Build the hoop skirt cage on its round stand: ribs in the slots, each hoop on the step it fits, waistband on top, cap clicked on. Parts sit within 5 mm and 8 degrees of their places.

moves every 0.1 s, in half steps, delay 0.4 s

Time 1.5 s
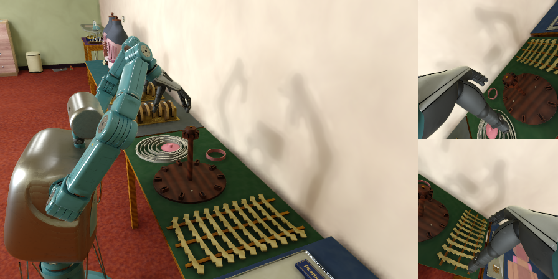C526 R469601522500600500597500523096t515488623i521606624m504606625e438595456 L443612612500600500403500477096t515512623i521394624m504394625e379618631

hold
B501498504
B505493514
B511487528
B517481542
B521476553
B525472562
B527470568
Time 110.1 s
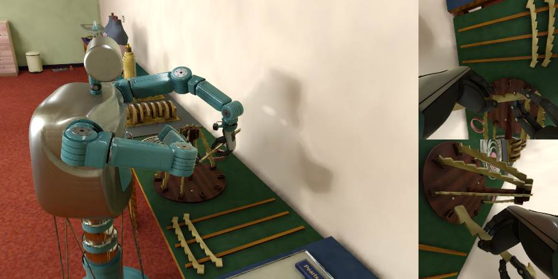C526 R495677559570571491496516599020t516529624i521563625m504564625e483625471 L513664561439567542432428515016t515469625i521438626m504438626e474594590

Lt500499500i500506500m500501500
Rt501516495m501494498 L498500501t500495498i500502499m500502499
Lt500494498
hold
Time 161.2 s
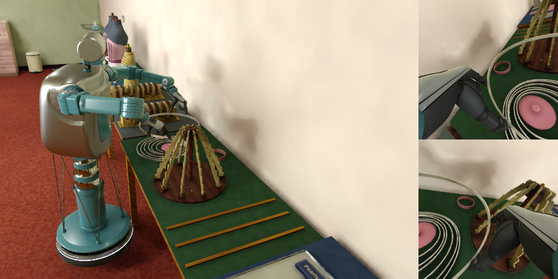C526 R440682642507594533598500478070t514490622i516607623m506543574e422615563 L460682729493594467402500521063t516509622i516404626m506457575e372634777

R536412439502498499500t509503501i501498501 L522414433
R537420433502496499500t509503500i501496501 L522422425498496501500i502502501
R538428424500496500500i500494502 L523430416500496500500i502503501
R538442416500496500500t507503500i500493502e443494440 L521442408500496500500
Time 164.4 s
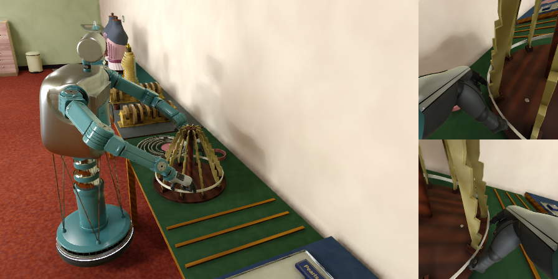C526 R480721564503594534600500491064t516491622i516597626m506543574e398635528 L488721653497594467400500508064t516509622i516404626m506457575e413660720

R498504509i501498500
Ri501499500
hold
hold
R500504506 L496504493
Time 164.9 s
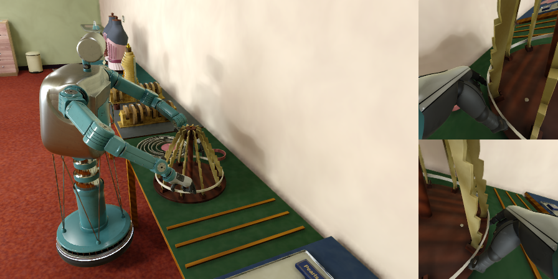C526 R480721564503594534600500491064t516491622i516597626m506543574e398635529 L488721652497594466400500509064t516509622i516404626m506457575e413660720

Ri501497501 L496504495
R500502500 L498502501i502504501
R500500492 L498500509
R495488483 L497494520i501504501
R491470478498500501500i501500500 L498488534t501499501
R481448485495502504500t498498501i499508498 L493486546t498502501i499492499
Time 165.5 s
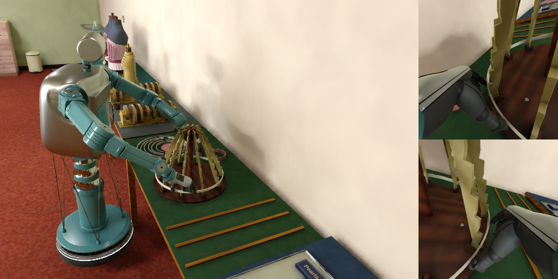C526 R480721564503594534600500491064t516491622i516597626m506543574e398635529 L488722653497594466400500509064t516509622i516404626m506457575e413660720

R473426500493502504500t497497501i499510498 L484492553500502500500t496503501i498488498
R467412516491504505500t497497501i499509498e464454471 L477498555t497503500i499489497
R464406525490504507500t498498500i499504499 L474500554500504500500i499494498e481492556
R462404532488504508500 L474502554
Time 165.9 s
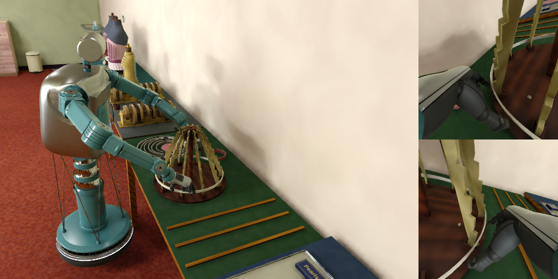C526 R478717560502594533600501491063t519492622i517595626m506543574e395631525 L487720658497594466400500509061t519509623i517408627m506457575e411659727

R461406537490504507500 L475502555501504502500
R461410543490504507500 L473502556499504502500
R460412549490504509500 L475502555498504501500
R461418557492504507500 L472502554
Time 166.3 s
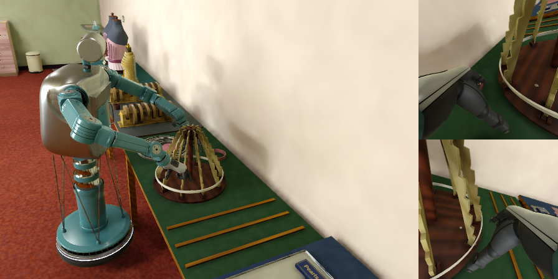C526 R471698563500596527599504488072t516488623i516605624m506543574e388622520 L482719669497594466401500511071t516512623i515395624m506457575e407658739

R459426566492504507500 L472502554500504500500
R456440576493504506500 L474502554
R456454584495504504500e540462530 L475502555500504500500
R458474590496504501500e547466540 L473502556
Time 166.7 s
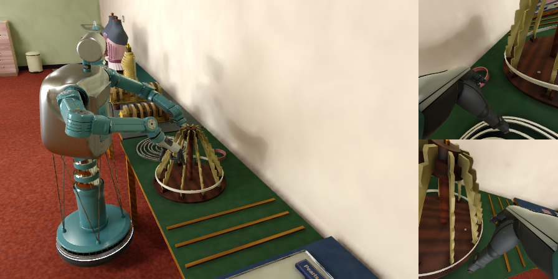C526 R462679572496598519598507484071t516488623i515604624m506543574e386616519 L476720681495594466401500513072t516512623i515394624m506457575e400657749

R459494595500504500500e556472548 L473502556501504502500
R459516595502504499500 L472504554501504502500
R463528592504504499500 L476500553
R462542590505504496500 L472502554500502500500e472476531
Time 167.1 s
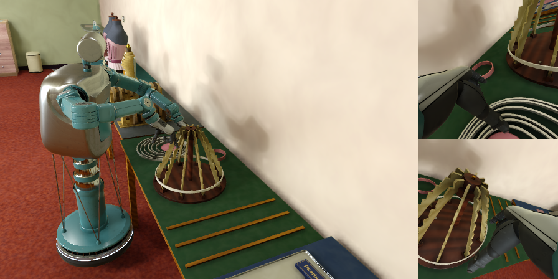C526 R453667589495599515598508480071t516488623i515604624m506543574e394608525 L471720693495594466401500516072t516512623i515394624m506457575e393654758

R465552587505502496500 L472502554500504500500
R468560582507502496500 L475502555500504500500
R467566579507502496500 L475502555501504502500
R466570575507502496500 L472502554501504502500
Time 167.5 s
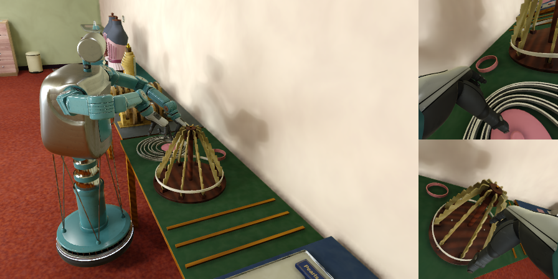C526 R445671609496599516597507477071t516488623i515604624m506543574e407607538 L465720705494594466402500518072t516512623i515394624m506457575e387650765

R469574572509502495500 L472502554
R470576567508502493500e529564579 L474502554500504500500
R469578565508502493500e521566579 L475500555
R471580565509502495500 L473502556500504500500
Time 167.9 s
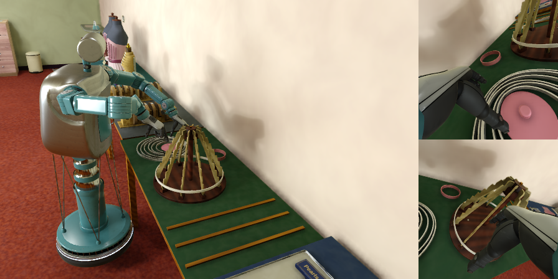C526 R437684626500598520597505476071t516488623i515604624m506543574e419617555 L459720716493594467402500521072t516512623i515394624m506457575e380645771

R471582563509502495500 L472502554
R471582558508500493500 L475504551500504500500
R472582554508500493500 L477506550
R478574544507500496500 L480514539500502500500
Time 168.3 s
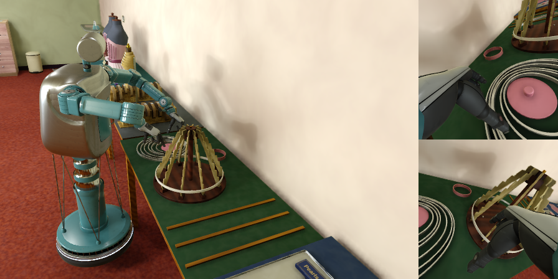C526 R431701641504596526597503475071t516488623i515604624m506543574e424631572 L453721728492594467403500523072t516512623i515394624m506457575e374642774

R486564529 L486526523500502500500
R494546514502500499500 L493526510
R498526507 L497520503
R501510502 L500510500
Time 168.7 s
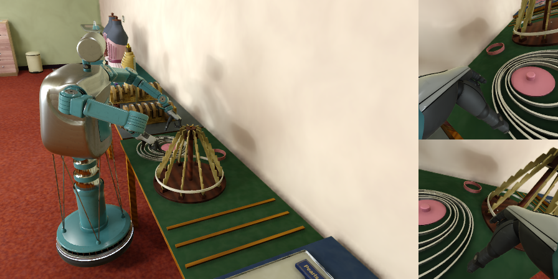C526 R425718654508594532597500474071t516488623i515604624m506543574e422647585 L448722739491594467403500525072t516512623i515394624m506457575e368642776

hold
hold
hold
R500502500 L500502500
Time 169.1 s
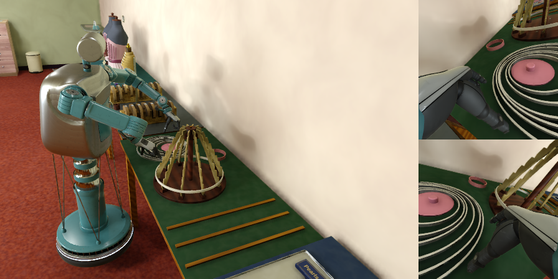C526 R424727657508594533597500474071t516488623i515604624m506543574e420652587 L446727741491594467403500526072t516512623i515394624m506457575e368644776

R500508500 L499508498
R501518502 L499518498
R501526504 L499526496
R501528504 L499528496
R500522506 L498524494
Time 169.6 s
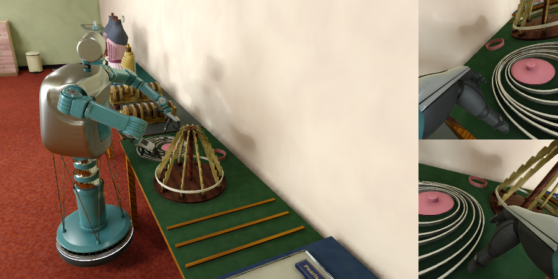C526 R424727657508594533597500474071t516488623i515604624m506543574e420652587 L446727741491594467403500526072t516512623i515394624m506457575e369644775

R503514510 L497514490
R503506512 L497506488
R503502512 L497502488
R503498510 L497500490
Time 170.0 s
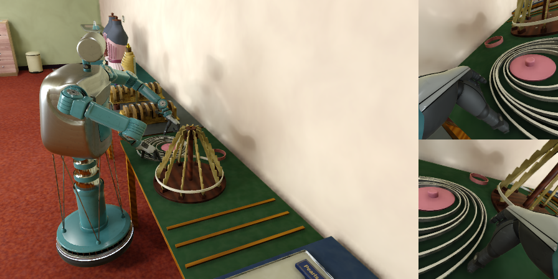C526 R424733658508594533597500474071t516488623i515604624m506543574e418655589 L446733740491594467403500526072t516512623i515394624m506457575e370648774

R502496506 L498494494
R501490504 L499490496
R499480502i502502499 L499482496i501500500
R501472502 L499472496t502500500
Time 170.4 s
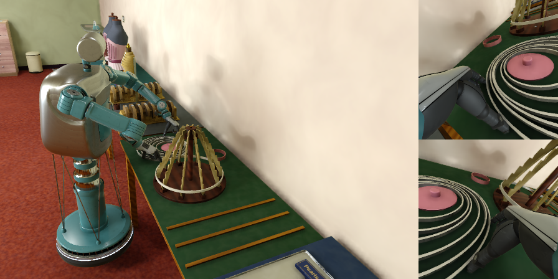C526 R425733660508594533597500474071t515488623i514604624m506543574e418656591 L445734738491594467403500526072t514512623i515394624m506457575e370648774

R501468502 L499468498i502500500
R501468502i502503499 L499470498t503500500
R499476502t502501500i502504499 L499478498
R501486502 L499488496
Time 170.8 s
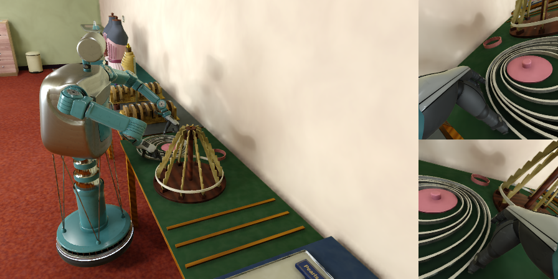C526 R425730660508594533597500474071t514487623i514604624m506543574e419654590 L445730738491594467403500525072t514513623i514394624m506457575e369645775

Ri503504499 L499496496t503499500
hold
hold
Rt502499500i502500500 Lt503499500i502501500
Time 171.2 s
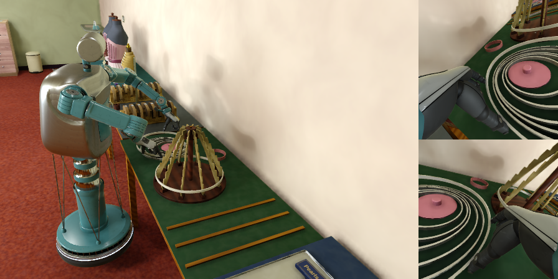C526 R425725660508594533597500474071t515488623i515606623m506543574e420651590 L445725738491594467403500525072t514513623i515394623m506457575e368642776

Ri502499500 Lt504499500
Ri502498501 Lt505499500
Rt502500500 Lt505498501i502502501
Lt505497501i502504502
R501494502i502497501 L501496496t505495501i502506502
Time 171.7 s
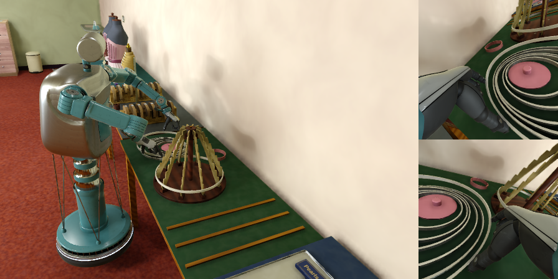C526 R425725660508594533597500474073t515488623i515608623m506543574e420651590 L446725738492594467403500525072t515512622i515394623m506457575e368642776

R502486499 L502488491t503495501i502507502
R508464491i502497501 L506466484i501508502
R514438483t502502500 L511440474t502496501i501508502e502470508
R519418473t503503500 L515420466i501508503e502464508
